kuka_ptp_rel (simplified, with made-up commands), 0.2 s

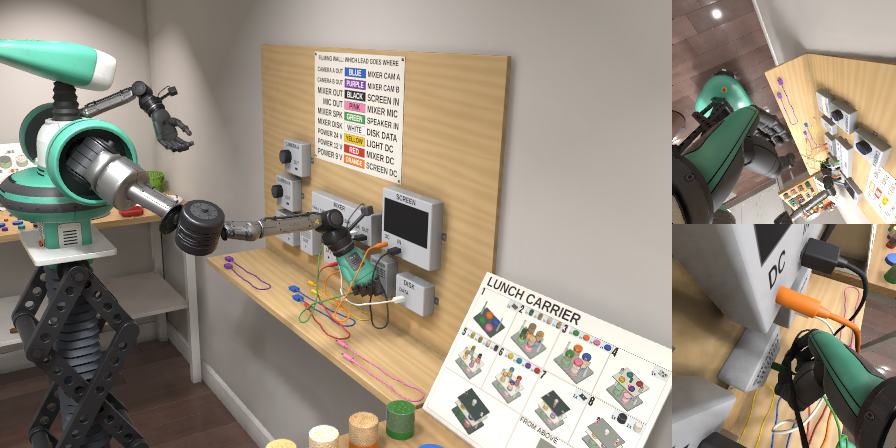R joints 48 52 -47 67 42 -65 112, 607 -468 101, 45 32 -83, 5 -94 -34, 0, tips 17 36 107, 18 56 109, 7 46 62, -10 44 56, -22 42 51. L joints -21 83 44 120 117 -75 134, 407 252 408, 35 -91 -21, -10 -26 96, 20, tips 15 -29 124, 21 -64 125, 4 -65 125, -12 -65 122, -28 -67 109. Torso joints 390. Base. Camera -321 -1782 737, 51 81 -28, 85 -53 1

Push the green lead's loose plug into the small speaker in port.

R: PTP_REL {A1 -0.07, A2 0.10, A3 0.04, A4 0.07, A5 0.08, A6 0.02, A7 -0.03}
R: GRIP(0.2)
L: PTP_REL {A1 0.00, A2 0.11, A3 -0.03, A4 0.03, A5 0.02, A6 0.09, A7 0.06}
L: GRIP(20.3)
